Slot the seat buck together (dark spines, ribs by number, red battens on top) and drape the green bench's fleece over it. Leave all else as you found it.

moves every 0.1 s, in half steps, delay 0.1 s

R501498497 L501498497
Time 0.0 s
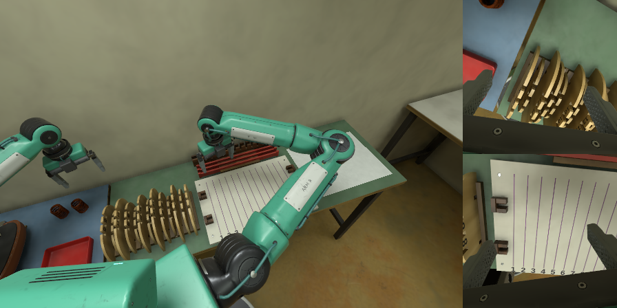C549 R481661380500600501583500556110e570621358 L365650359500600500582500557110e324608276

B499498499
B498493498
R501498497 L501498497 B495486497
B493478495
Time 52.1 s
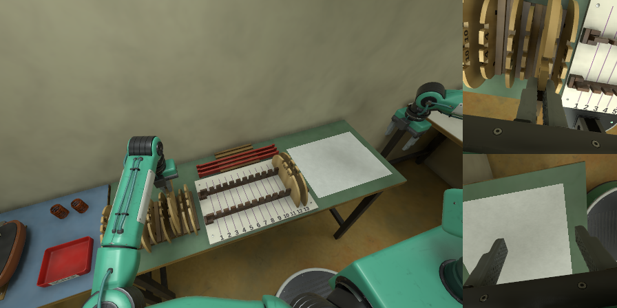C549 R662667408500600500532500405082e738615353 L439658350500600500595500532008e442622259

L593462526e508476540
L602492530e509482545
L606508527e509486545
L607514529e511488548
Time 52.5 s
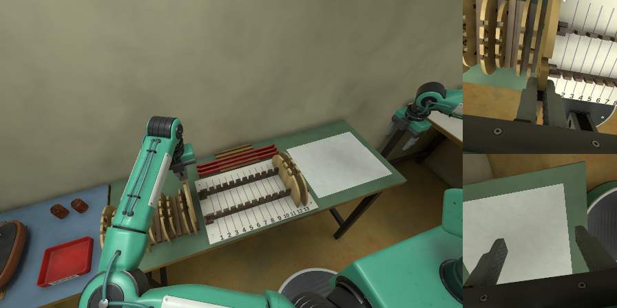C549 R662667408500600500532500405082e738615353 L456649356500600500595500532008e443617267

L605514530e513484551
L605514530
L604514529
L604516529
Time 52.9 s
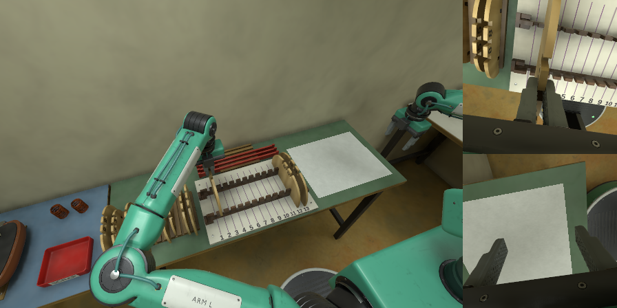C549 R662667408500600500532500405082e738615353 L478652362500600500595500532008e446614277

L604514529e527484569
L604514529e531484571
L604514529e535486573
L604514529e541484574
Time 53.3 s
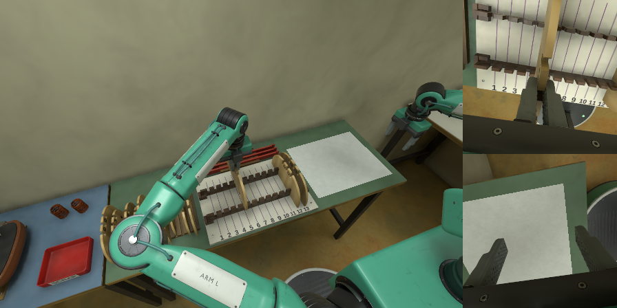C549 R662667408500600500532500405082e738615353 L500656369500600500595500532008e451611291

L604514529
L604514529
L604514529
L598514527e555492571
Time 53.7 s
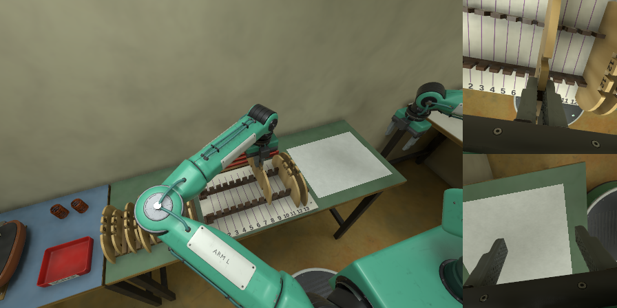C549 R662667408500600500532500405082e738616353 L522659376500600500595500532008e460608306

L586512524e554492562
L567514517e543498548
L546520510
L522524504
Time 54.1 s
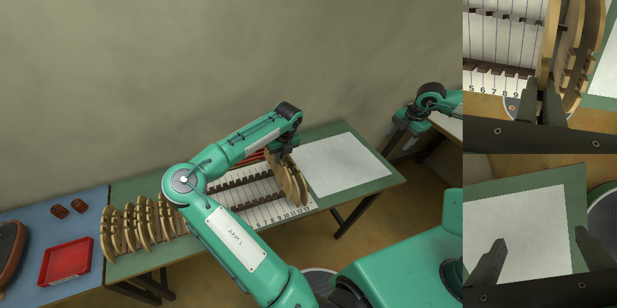C549 R663667408500600500532500405082e738616353 L540662382500600500595500532008e471607319

L506526501
L499516498
hold
hold
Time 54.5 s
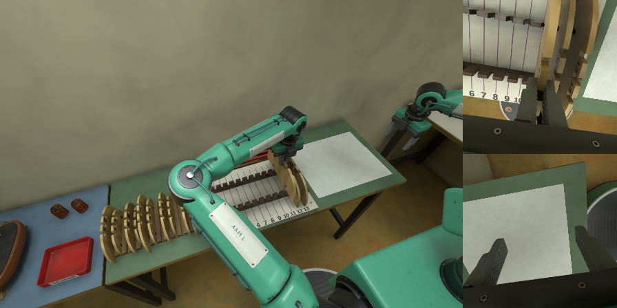C549 R662667408500600500532500405082e738615353 L543667383500600500595500532008e473609322

hold
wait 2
L496498498
hold
hold
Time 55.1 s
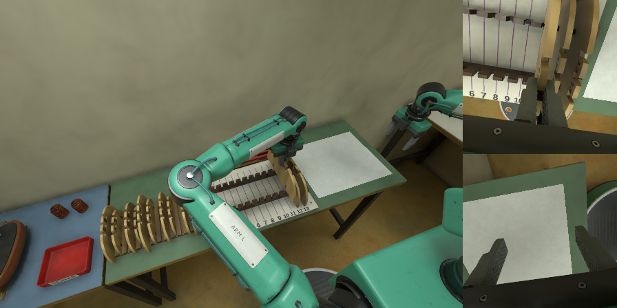C549 R662667408500600500532500405082e738615353 L543667383500600500595500532008e472609322

hold
L498508497
L498518494499500498500
L498526494
L498530497
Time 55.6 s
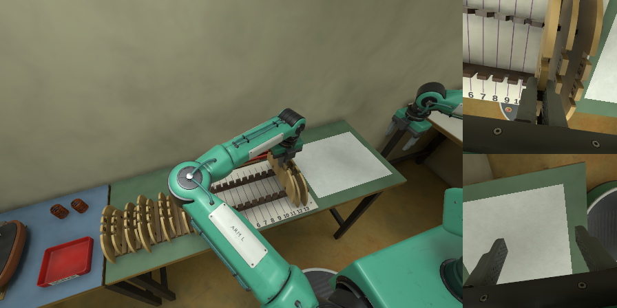C549 R662667408500600500532500405082e738615353 L543670382501600499595500532008e472610322

L499530498
L499530498
L501530497e501510504
L499530496
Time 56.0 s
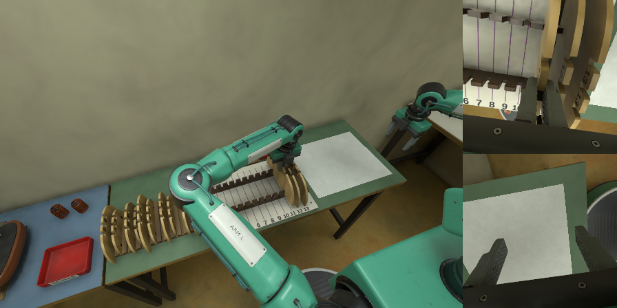C549 R662667408500600500532500405082e738615353 L543677382501600499595500532008e471614323

L501526497
L498522497
L499512498
hold
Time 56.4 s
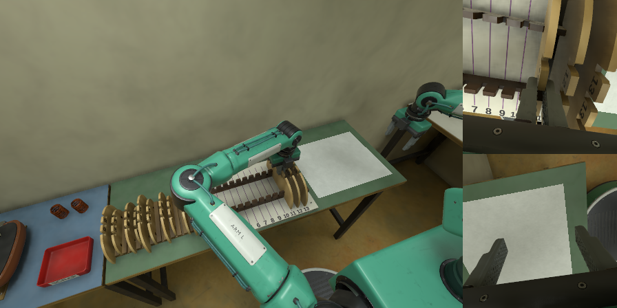C549 R662667408500600500532500405082e738615353 L543683382501600499595500532008e471616324

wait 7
L499498498500500500510
L499498498500500500508
hold
hold
hold
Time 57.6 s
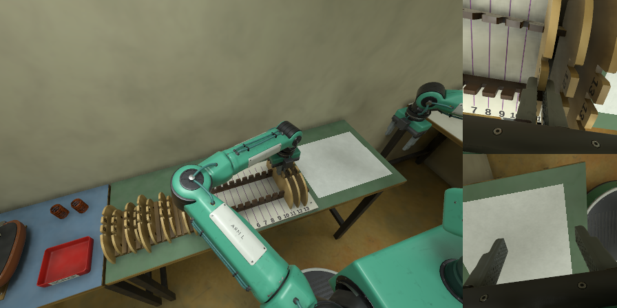C549 R662667408500600500532500405082e738615353 L543683382500600499595500532008e471616324

hold
hold
L498488497
L498474497
L498446497
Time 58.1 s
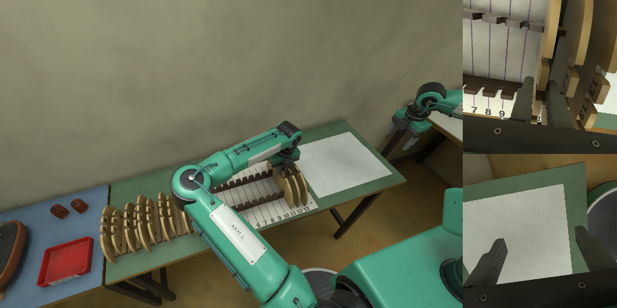C549 R662667408500600500532500405082e738615353 L543683382500600499595500532016e471616324

L498422497
L488404493e502456484
L475400488e495454475
L449412482
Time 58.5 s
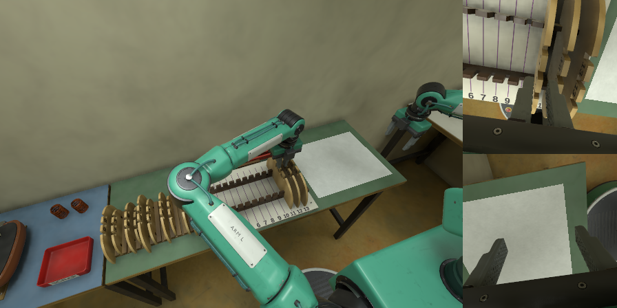C549 R662667408500600500532500405082e738615353 L542668382500600499595500532016e471610321

L422438473
L402470470
L395494467e443516430
L394510465e447520429
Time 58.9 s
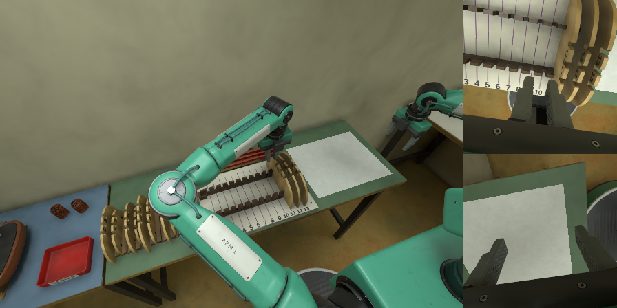C549 R663667408500600500532500405082e738615353 L530655378501600500595499532016e464606310

L394512465e452522429
L394514465e454528429
L394514465e459528429
L394514465e466524431
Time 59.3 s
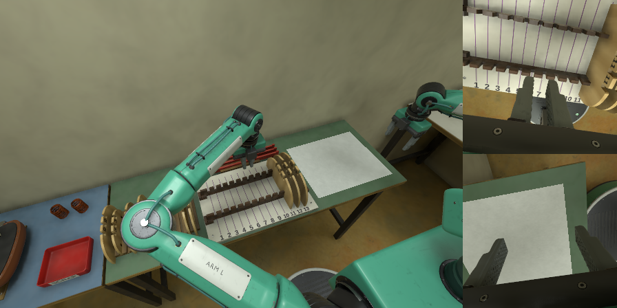C549 R662667408500600500532500405082e738615353 L506657371501600500595499532016e453611294

L394512465
L394512465
L394514465
L395514467
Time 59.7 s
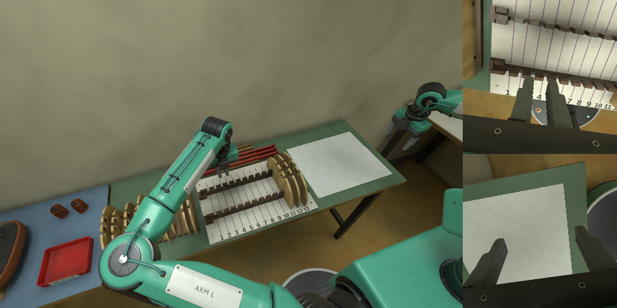C549 R662667408500600500532500405082e738615353 L487659364501600500595499532016e446616279

L395514467501500502500e485520442
L395514467e488518447
L394512465e492514452
L394514465
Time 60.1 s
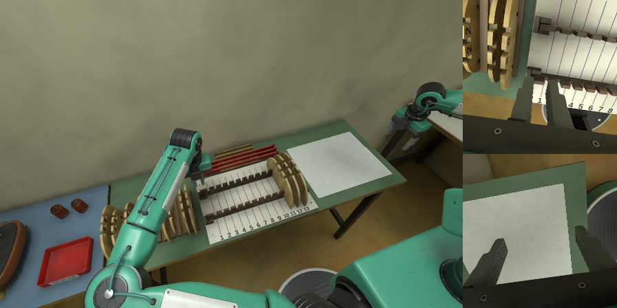C549 R662667408500600500532500405082e738615353 L462663357501600500595499532016e443621267

L395512467
L395514467
L395514467
L395514467
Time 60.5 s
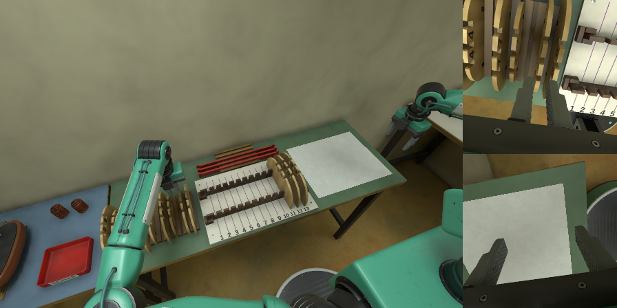C549 R662667408500600500532500405082e738615353 L440666350501600500595499532016e441625258

L397512466e499506484
L401512468e500498490
L408510471e501498497
L428514476e499506503
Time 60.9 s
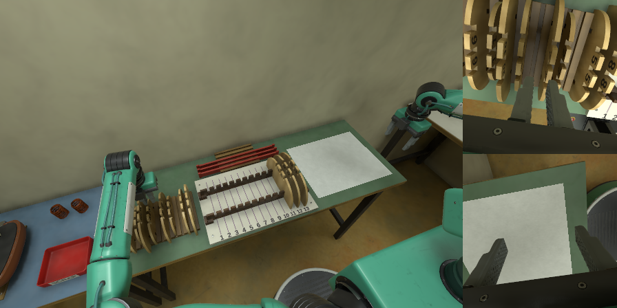C549 R662667408500600500532500405082e738615353 L418670343501600500595499532016e441627254

L450518483
L473522492
L491524497
L499518498
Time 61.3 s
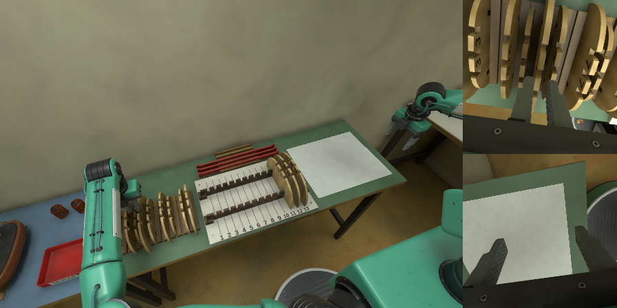C549 R662667408500600500532500405082e738615353 L406674339501600500595499532016e441628253

hold
hold
hold
hold
hold
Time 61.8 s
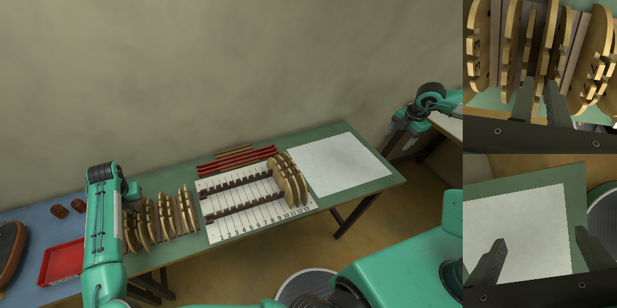C549 R662667408500600500532500405082e738615353 L406676339500600500595500532016e441629253

L507498500
hold
hold
hold
L501508497
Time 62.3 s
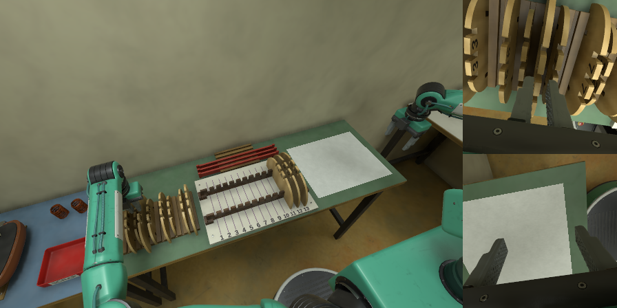C549 R662667408500600500532500405082e738615353 L407676339500600500595500532016e441629253

L499520498
L499530498
L502532499
L502532499
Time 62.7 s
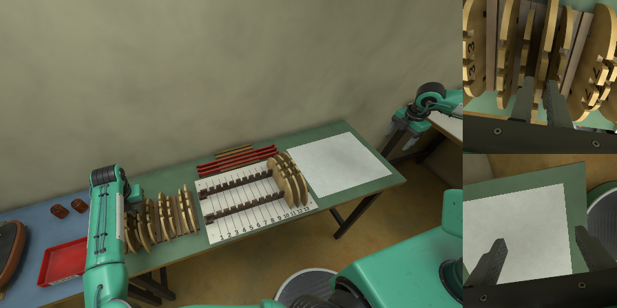C549 R662667408500600500532500405082e738615353 L406681339500600500595500532016e441630253

L502524499
L502514499
hold
hold
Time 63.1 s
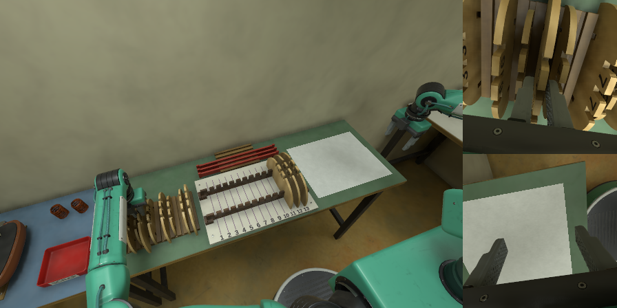C549 R662667408500600500532500405082e738615353 L406686339500600500595500532016e441631253

L501496497501500502491
hold
L502498499500500500500
L502498499
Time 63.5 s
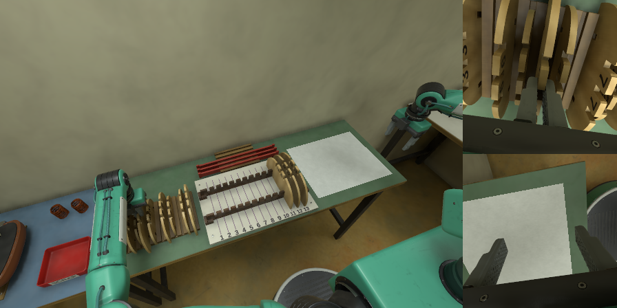C549 R662667408500600500532500405082e738615353 L406686339500600500595500532008e441632253

L502496499
L502484499500500500497
L502466499500500500505
L502438499
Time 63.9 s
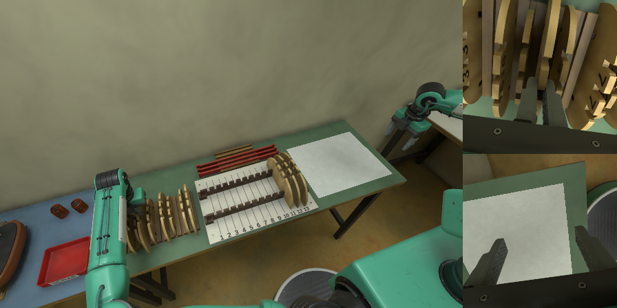C549 R662667408500600500532500405082e738615353 L406684339500600500595500532008e441631253

L503414498e503476508
L504396499e503468515
L510390500e504466517
L528394505
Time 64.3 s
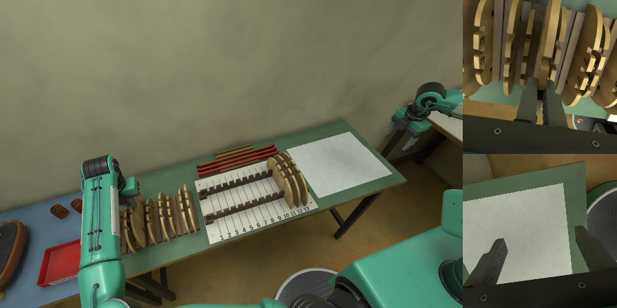C549 R662667408500600500532500405082e738616353 L407666339500600500595500532008e441627254

L548406511
L575434522
L593464526
L604490529
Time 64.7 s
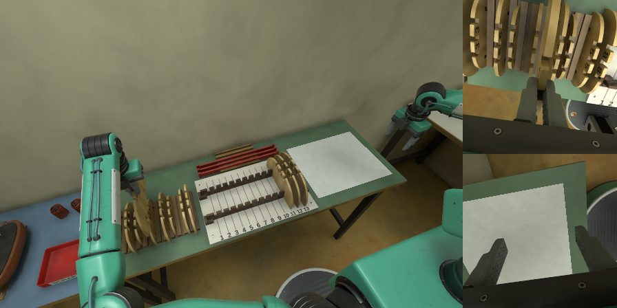C549 R662667408500600500532500405082e738615353 L418650343500600500595500532008e442622257

L608504531e502492518
L608512531e503490522
L608512531e504490527
L608512531e504492534
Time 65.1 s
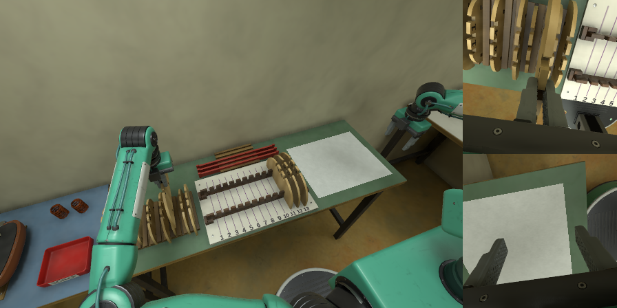C549 R662667408500600500532500405082e738615353 L440651350500600500595500532008e442621260

L608512531e505490540
L608514531e508486543
L607514529
L607512529
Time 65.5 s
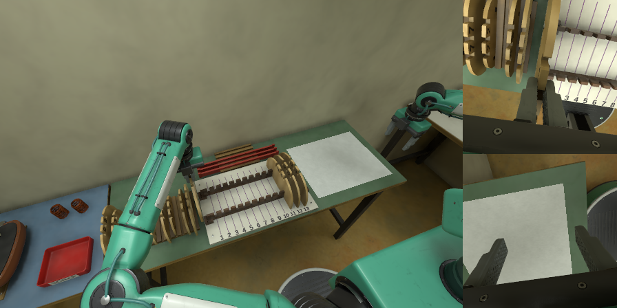C549 R662667408500600500532500405082e738615353 L462654357500600500595500532008e443619267

L607512529
L606512532
L606512532e523482569
L607512529e528480573
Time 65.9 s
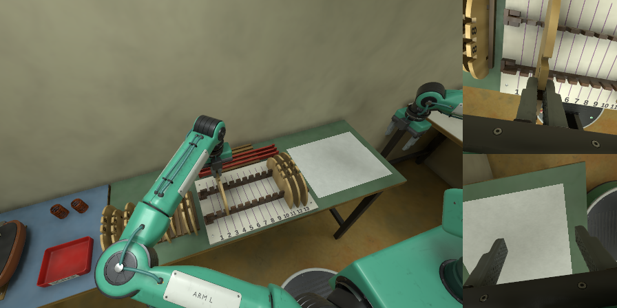C549 R662667408500600500532500405082e738615353 L484657364500600500595500532008e446616278

L606510527e531482574
L605510530e534484576
L605512530e539488580
L605512530e545488581
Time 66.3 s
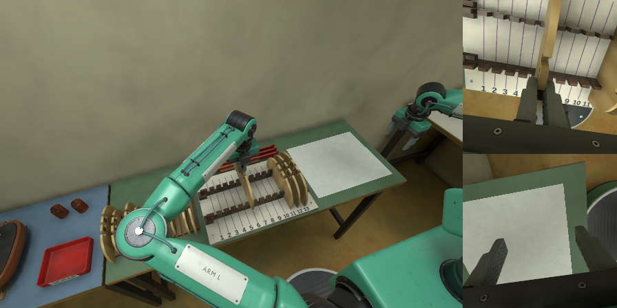C549 R662667408500600500532500405082e738615353 L506660371500600500595500532008e452612293

L604512529e548488578
L598510527e551490574
L591510523e550494567
L570514518e540500552
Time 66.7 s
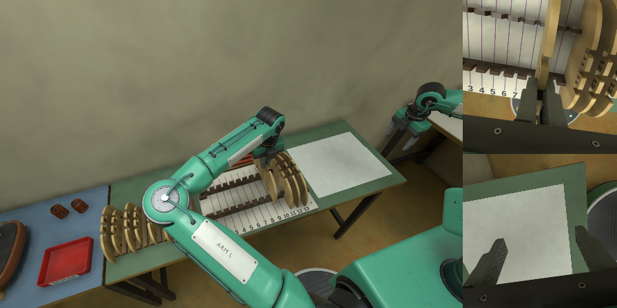C549 R662667408500600500532500405082e738615353 L527663377500600500595500532008e461609309

L547520512e529506539
L521524505e515508522
L507524500
L501516497
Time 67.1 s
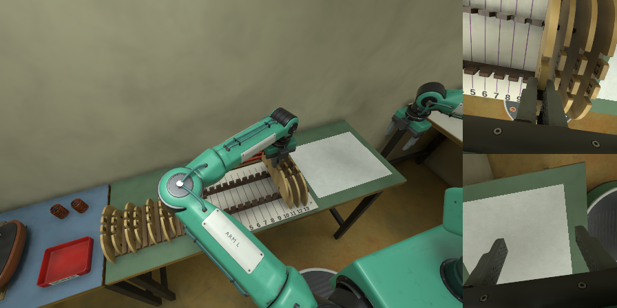C549 R662668408500600500532500405082e738615353 L536667380500600500595500532008e467610317

hold
hold
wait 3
L495498496
hold
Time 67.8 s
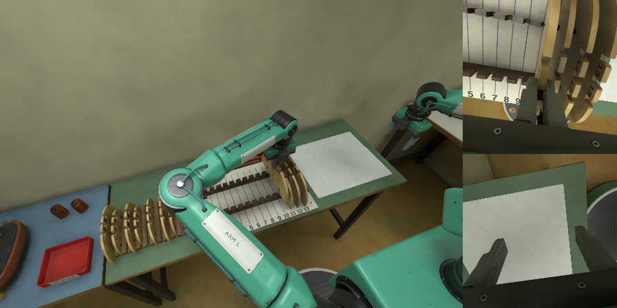C549 R662667408500600500532500405082e738615353 L536669380500600500595500532008e467611317

hold
hold
L499508498
L500518500497500499500
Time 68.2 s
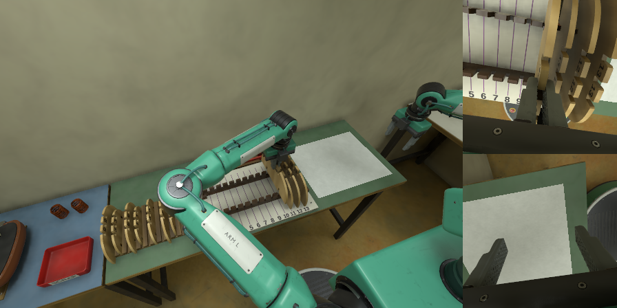C549 R662667408500600500532500405082e738615353 L536669380500600500595500532008e467611317

L499526498
L499528498500500500500
L498528497
L498528497
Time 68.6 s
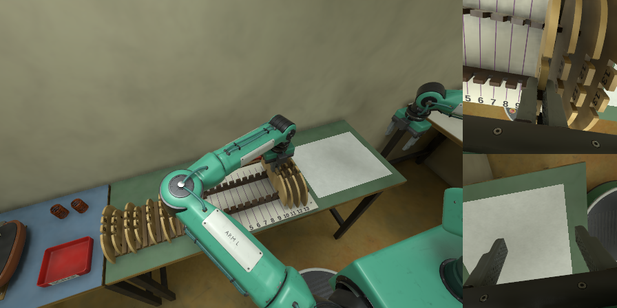C549 R662667408500600500532500405082e738615353 L536675380500600499595500532008e467613318

L498530497
L501530497
L501526497
L501522497
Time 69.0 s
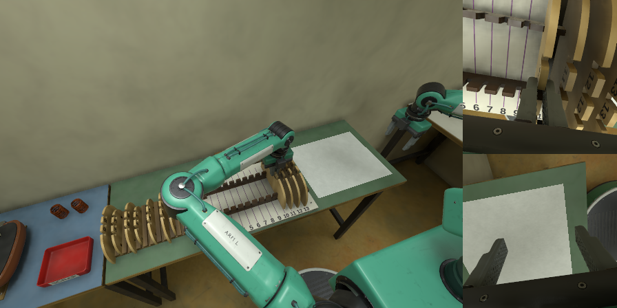C549 R662667408500600500532500405082e738615353 L536681380500600499595500532008e467617319

hold
hold
L499500498
hold
L499500498500500500510
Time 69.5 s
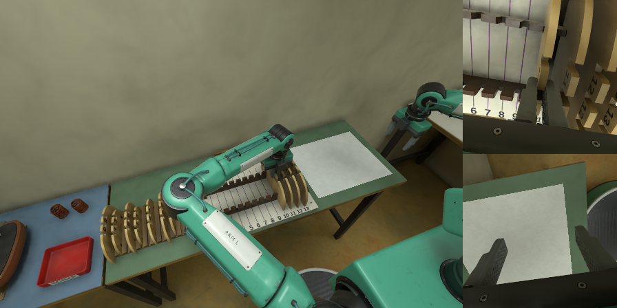C549 R662667408500600500532500405082e738615353 L536684380500600499595500532008e467618319

L498500497500500500508
L498500497
hold
L499496498
L499484498
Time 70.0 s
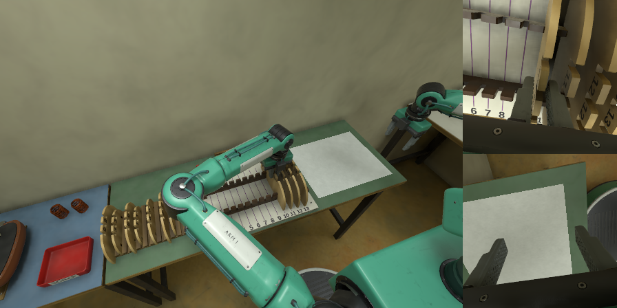C549 R662667408500600500532500405082e738615353 L536684380500600499595500532016e467619319

L499466498e503482498
L499440498e503470493
L498416497e503462491
L486402493e500456483
